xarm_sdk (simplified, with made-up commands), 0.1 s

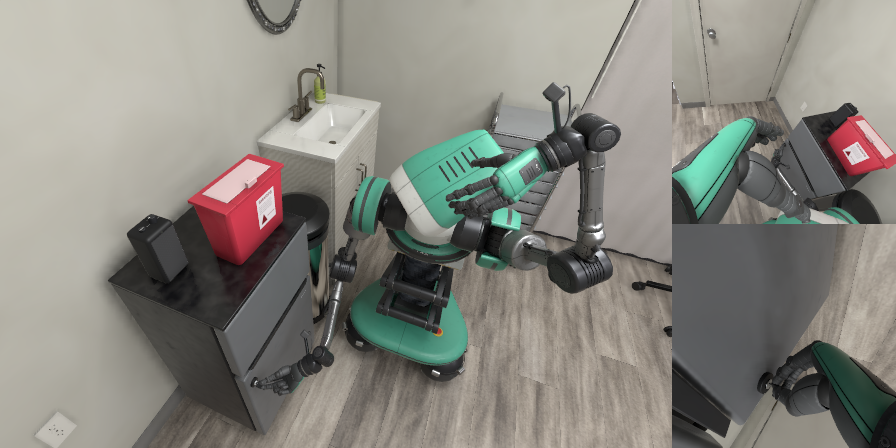R 656 -373 484, 74 -66 13, -1 -21 -98, 0, tips 18 41 123, 24 54 125, 7 53 124, -10 42 57, -22 41 51. L 399 60 1266, -29 -76 -58, -96 21 21, 96, tips 15 12 123, 21 -106 124, 4 -106 125, -13 -107 122, -28 -104 102. Camera 1039 51 1680, -68 -29 -67, -39 92 0
right.set_servo_cartesian([656.4, -372.7, 484.1, -82.3, -9.0, -133.1])
right.set_gripper_position(0)
right.move_thumb(17.6, 40.8, 123.5)
right.move_index(24.1, 54.5, 125.5)
right.move_middle(6.8, 52.6, 123.6)
right.move_ring(-10.2, 41.5, 56.8)
right.move_little(-21.7, 41.5, 51.4)
left.set_servo_cartesian([398.9, 60.3, 1265.9, 160.4, -51.9, -86.6])
left.set_gripper_position(850)
left.move_thumb(15.0, 12.0, 123.1)
left.move_index(21.1, -105.6, 124.2)
left.move_middle(4.0, -106.2, 125.3)
left.move_ring(-12.6, -106.9, 121.5)
left.move_little(-28.1, -104.4, 102.2)

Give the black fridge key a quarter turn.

right.set_servo_cartesian([661.1, -373.9, 484.7, -78.1, -3.2, -133.1])
right.move_thumb(19.9, 80.3, 99.6)
right.move_index(18.3, 31.2, 113.3)
right.move_middle(4.4, 36.4, 113.6)
right.move_ring(-10.4, 41.7, 56.7)
right.move_little(-21.2, 41.1, 51.6)
left.set_servo_cartesian([399.8, 60.2, 1265.5, 160.3, -51.9, -86.6])
